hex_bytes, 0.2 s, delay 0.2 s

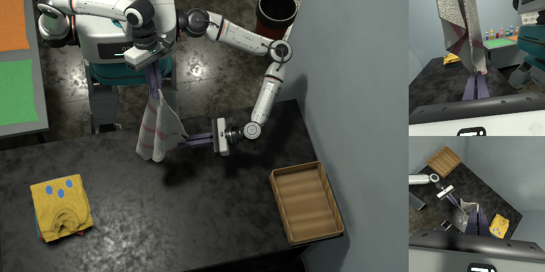R -36 1339 764, 18 90 -40, -71 -16 -68, 3. L 48 1731 787, -95 29 -6, -7 -2 100, 5. Base. Camera 1882, 7 90 43, 100 -7 0

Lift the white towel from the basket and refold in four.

7C383C81A8057DF8D0FFF811806798825788809F2B800800800
